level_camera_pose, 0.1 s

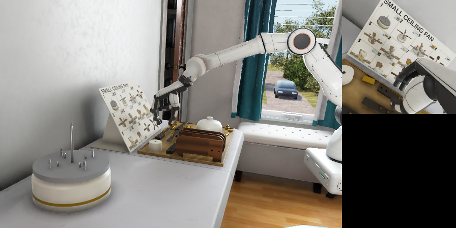R -10 345 1338, 0 100 -1, -95 1 30, 32, tips 21 40 177, 34 93 178, 9 94 178, -14 57 94, -31 55 85. Base. Camera 432, 1 23 97, 100 -5 0
R498586584500600499405501530032t500500500i500500500m500500500r500500500l500500500 B500500500

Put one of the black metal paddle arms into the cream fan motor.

R497588585501600499405501530032
